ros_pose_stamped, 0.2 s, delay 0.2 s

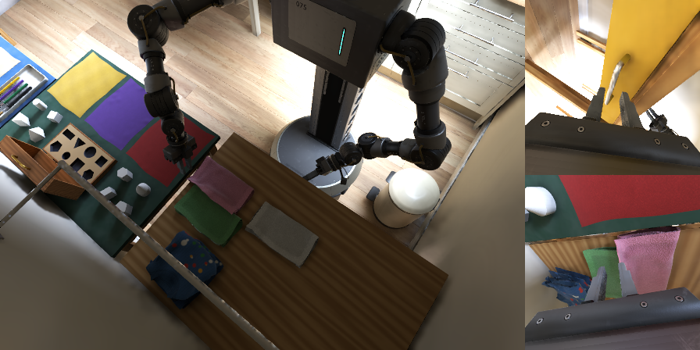R 635 -213 901, 34 21 -92, -94 0 -34, 22. L 356 133 722, 81 -47 -36, 41 0 91, 27. Base. Camera 775 355 1949, -25 -28 -93, -61 79 -8
right_pose: {position: {x: 0.6351, y: -0.2126, z: 0.9011}, orientation: {x: -0.705, y: 0.680, z: -0.050, w: 0.195}}
right_gripper: {position: 0.0220}
left_pose: {position: {x: 0.3556, y: 0.1333, z: 0.7216}, orientation: {x: 0.668, y: 0.484, z: 0.229, w: 0.517}}
left_gripper: {position: 0.0270}
base: {forward: 0.0000, left: 0.0000, turn_left: 0.000}

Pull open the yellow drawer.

right_pose: {position: {x: 0.6354, y: -0.2127, z: 0.9008}, orientation: {x: -0.705, y: 0.680, z: -0.050, w: 0.195}}
left_pose: {position: {x: 0.3815, y: 0.1173, z: 0.7097}, orientation: {x: 0.668, y: 0.484, z: 0.229, w: 0.517}}
